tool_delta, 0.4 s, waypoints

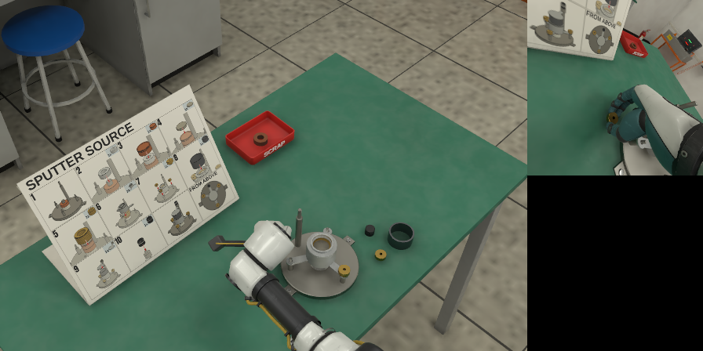R -6 1149 799, 0 100 0, 3 0 100, 16, tips 15 31 124, 24 62 125, 6 63 125, -10 40 60, -21 40 54. Base. Camera 1166, -1 74 67, 100 1 0

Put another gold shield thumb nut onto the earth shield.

R496491462500501500486t502515495i499493497m500492497r500501497l500500498 B500500500
